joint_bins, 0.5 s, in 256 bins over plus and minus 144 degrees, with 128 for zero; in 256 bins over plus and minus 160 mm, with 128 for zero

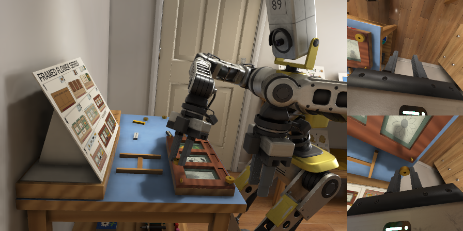R joints 101 -13 -104 56 -85 67 -139, 523 156 91, 29 17 -94, -49 87 0, 24. L joints 123 68 -120 104 -78 89 -162, 416 355 121, 0 0 -100, 24 97 0, 36. Torso joints 287. Base. Camera 783 739 403, -36 -89 -28, -93 34 10

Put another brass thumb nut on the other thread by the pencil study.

125 123 127 121 128 127 125 32 128 128 128 128 128 128 128 83 128 128 128 128
